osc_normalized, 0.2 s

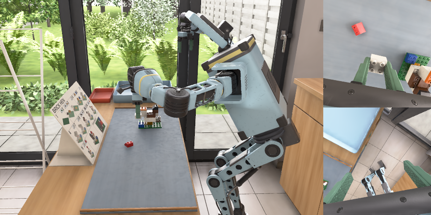R 459 -320 1111, 0 0 -100, -38 -93 0, 110. L 467 396 904, 0 0 -100, 43 -90 0, 31. Base. Camera -136 1547 1446, 36 -86 -36, -92 -38 0

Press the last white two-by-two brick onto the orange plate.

[0.000, 0.000, 0.000, 0.000, 0.000, 0.000, -1.00, 0.079, -0.269, 0.041, -0.004, 0.002, 0.008, 0.60, 0.000, 0.000, 0.000]
